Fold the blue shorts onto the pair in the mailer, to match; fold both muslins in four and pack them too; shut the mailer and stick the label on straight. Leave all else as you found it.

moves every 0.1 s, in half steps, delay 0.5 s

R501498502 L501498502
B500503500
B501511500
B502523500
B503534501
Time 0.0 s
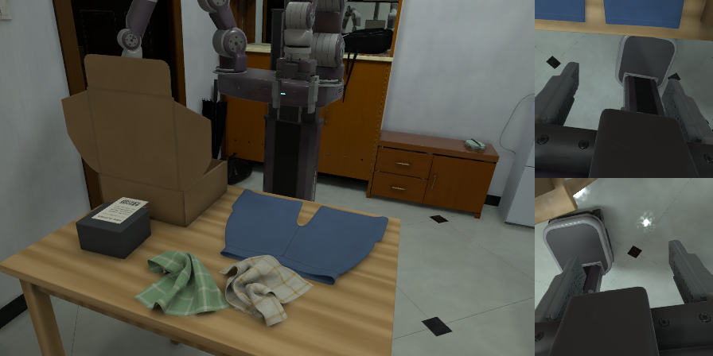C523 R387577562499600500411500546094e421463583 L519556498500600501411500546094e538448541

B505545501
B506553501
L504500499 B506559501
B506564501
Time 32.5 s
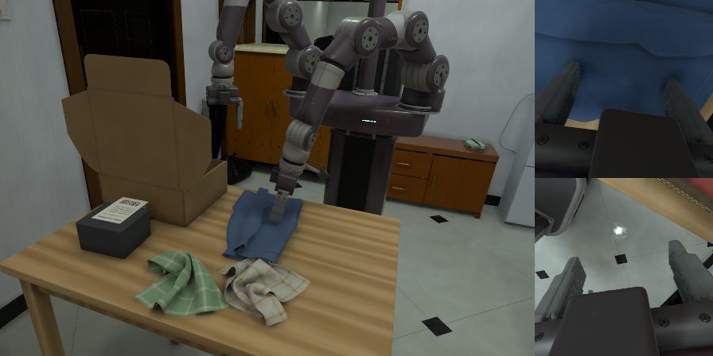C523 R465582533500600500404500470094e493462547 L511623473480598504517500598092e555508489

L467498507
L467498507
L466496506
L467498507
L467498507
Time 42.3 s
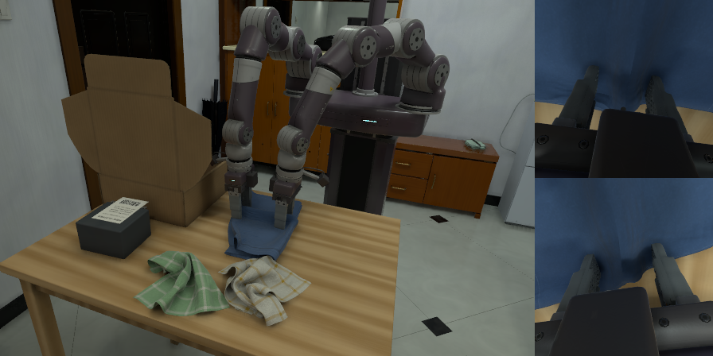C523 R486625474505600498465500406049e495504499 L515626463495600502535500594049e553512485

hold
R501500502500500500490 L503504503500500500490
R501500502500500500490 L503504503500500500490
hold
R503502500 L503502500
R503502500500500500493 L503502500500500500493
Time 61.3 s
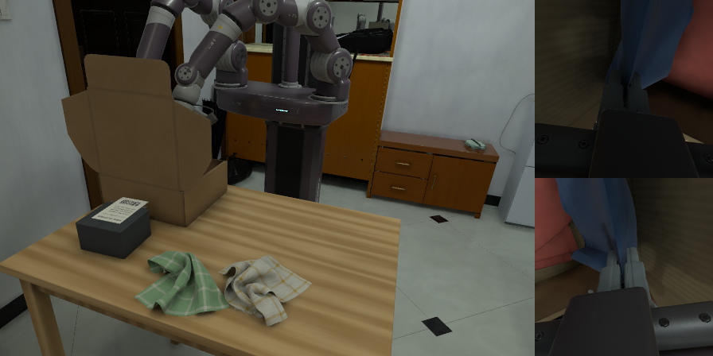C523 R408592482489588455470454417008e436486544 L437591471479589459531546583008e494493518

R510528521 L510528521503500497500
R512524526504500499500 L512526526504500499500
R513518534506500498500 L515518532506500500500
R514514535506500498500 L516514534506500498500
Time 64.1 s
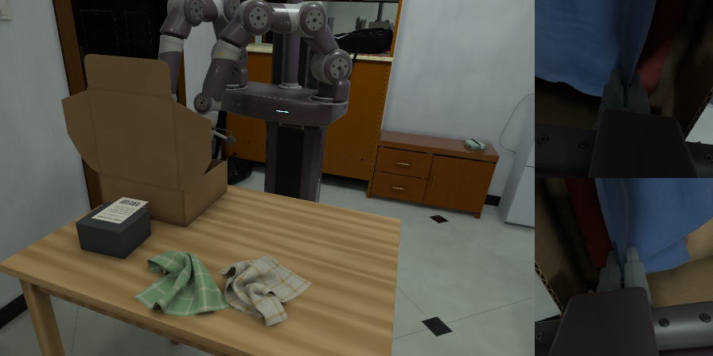C523 R420615514497597476466477409008e437495548 L450615502487597480533523591008e489498525

R501500502500500500505 L503500500502500499505
R502498499
R500498497500500500506e499500496 L503498497500500500506
R500498497e500500497 L502498496
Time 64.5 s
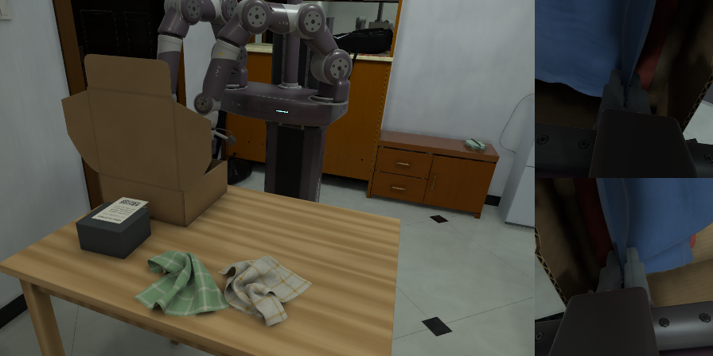C523 R420615514498598478466479408008e437495548 L450615503488598482534522592008e489498525

R500498497500500500510e502502499 L500498497500500500509
Re502500499 L500498497
R502496499e502500499 L500496497
R503486500503500500500e499488496 L503486500503500500500e500500500
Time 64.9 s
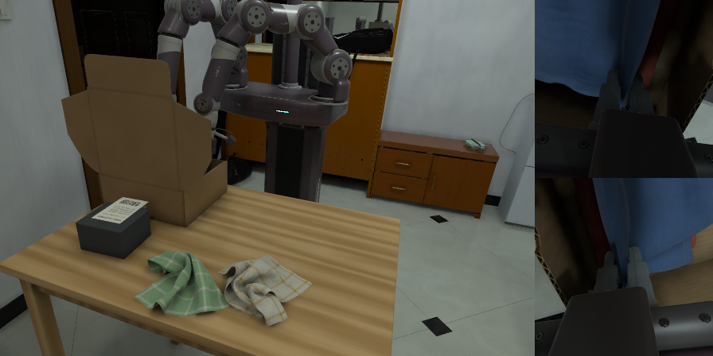C523 R420615514498598478466478408018e436495548 L450615503488598482534521592019e489498525

R504472502506500498500 L504474502504500499500
R504466505506500498500 L504466505504500499500
R504468505507500499500 L504466505506500498500
R504468505507500499500 L504466505506500498500
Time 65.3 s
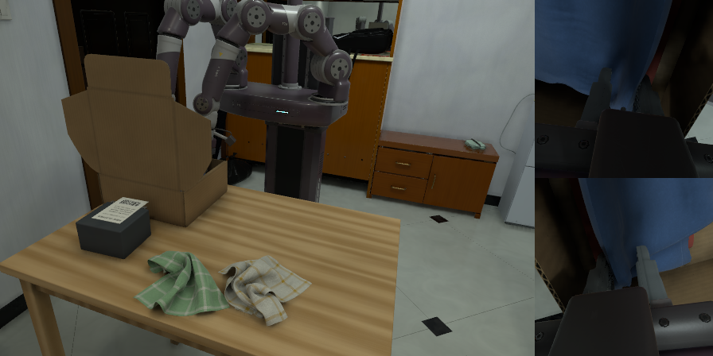C523 R420615514498598478466479408028e436495548 L450615502488598482534521592028e488498524

R504466505506500498503 L504466505506500498504
R504460507507500496500 L504458507509500498500
R506452510507500496504 L505450509509500498503
R508448512510500497500 L508448512509500495500
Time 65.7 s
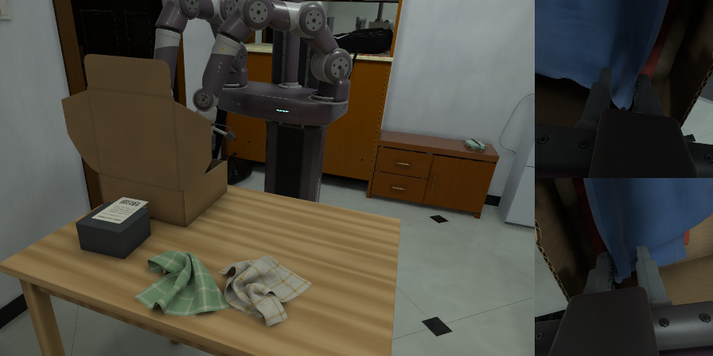C523 R420610514499598482466482408028e435488545 L450610503489598485534518592028e490493524

R506446513510500497508 L506446510509500495508
R506440513510500497500 L506440510510500497500
R506432513510500497507 L506432510509500498507
R508428512510498497500 L508428512509500498500
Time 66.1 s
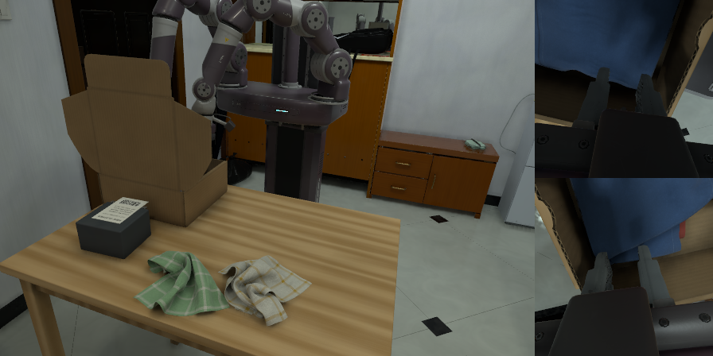C523 R420602515501599487465488407035e435479544 L451602504491599491534512593035e493487524

R506434510509498498500 L508434512507500496500
R504458507506500498500 L504458507505500496500
R503484503 L501484502503500497500
hold
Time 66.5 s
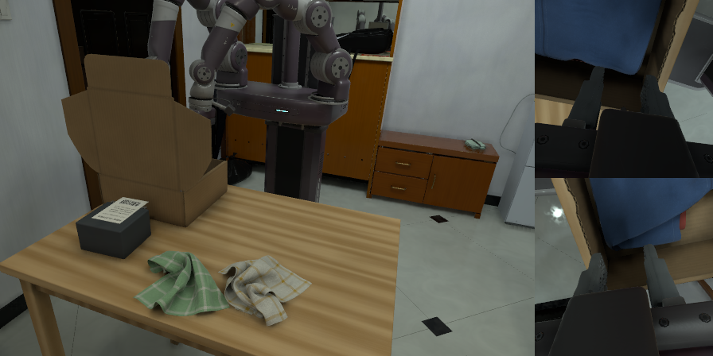C523 R421590517503600493465495406050e439470549 L451590506493600497535505594050e499479525

hold
R536500493500490500500 L544500483499506498500
R571502484500478503500 L585502464499512498500
R587502481500474503500 L606504454499512498500
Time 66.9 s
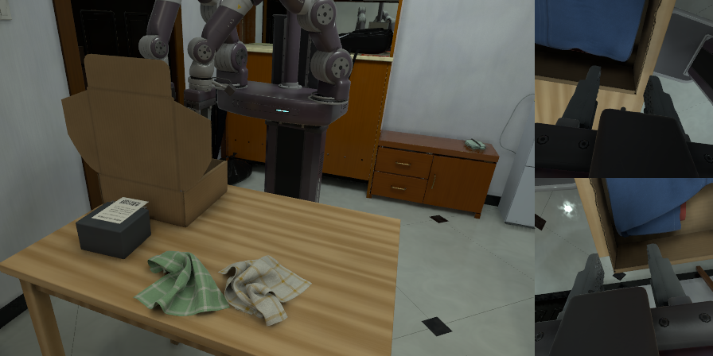C523 R422579519505600498465500406050e442465554 L452579508495600501535501594050e502474526

R585502480500474503497 L604504453499512498497
R582504482500474503500 L603504454497514497500
R579504482498476501500 L598504455497514497500
R581502481500474500500 L600502454497514497500
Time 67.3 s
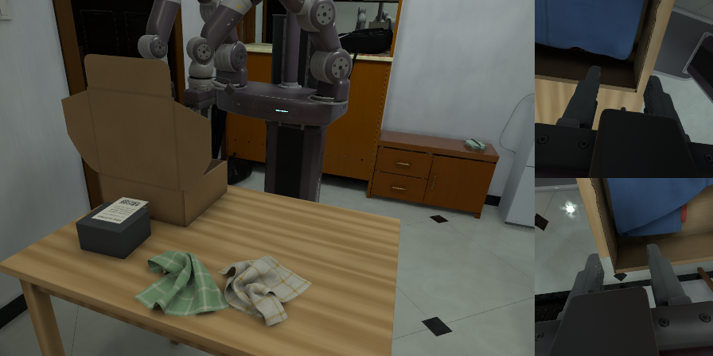C523 R426579518505600498470500405050e446465552 L457579505496600502538500593050e506472524

R581502481500474500500 L603504454498514494500
R581504481498474501500 L601504455498514494500
R581504481498476501497 L600504457497514497500
R581504481500476500500 L601504455497514497497
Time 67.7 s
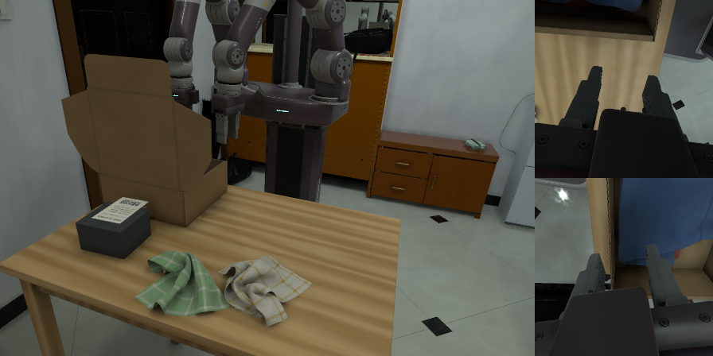C523 R442580514502600499487500401047e453464550 L477580497496600502545500589047e515469521

R577504482500476500500 L595504458496512495500
R549502490499484498500e522508492 L560502475e521496482
Re507506502 L523500493499502496500
hold
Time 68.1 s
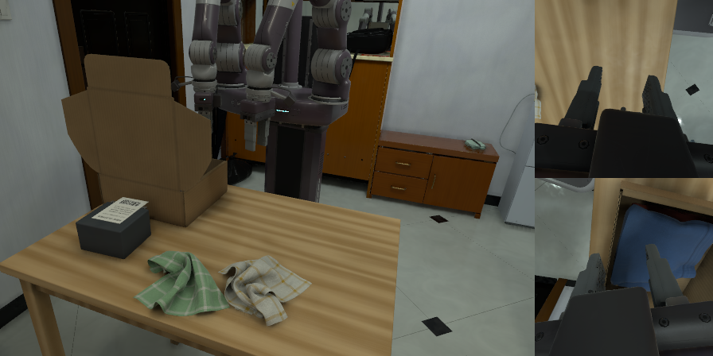C523 R461581509500600500508500400047e465466546 L500581486498600501555500583047e527467515

hold
hold
hold
R501498502
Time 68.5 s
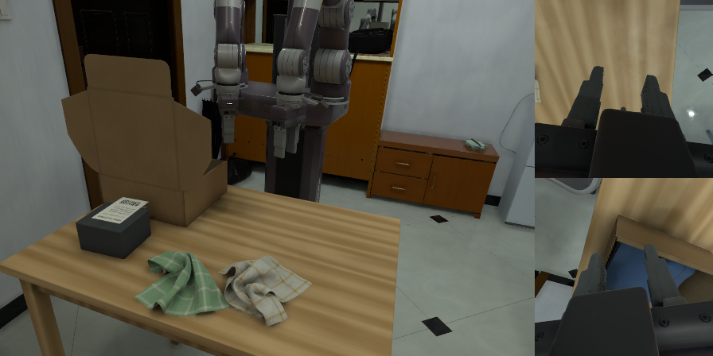C523 R474582506499600500521500402044e470467545 L516582478499600500561500579044e533466512

L500498500
hold
R498498504 L500498503
hold
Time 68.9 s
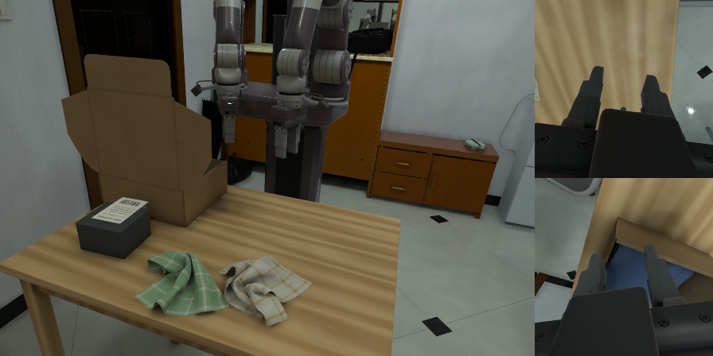C523 R474582506500600500521500402044e470467545 L516582479500600500561500579044e533466512

hold
hold
B502502501
B509510504
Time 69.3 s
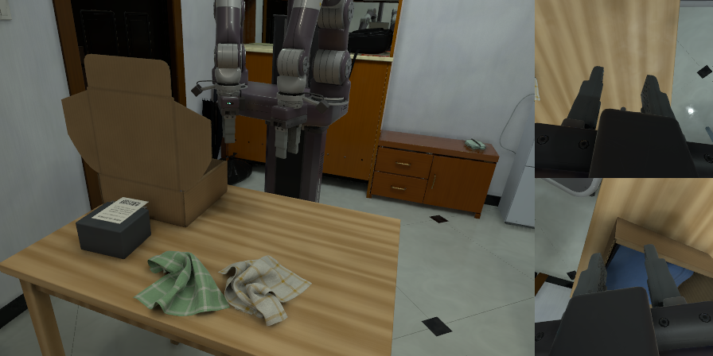C523 R474582506500600500521500402044e470467545 L516582478500600500561500579044e533466512

B518521509
B526530513
B533538516
B538545519
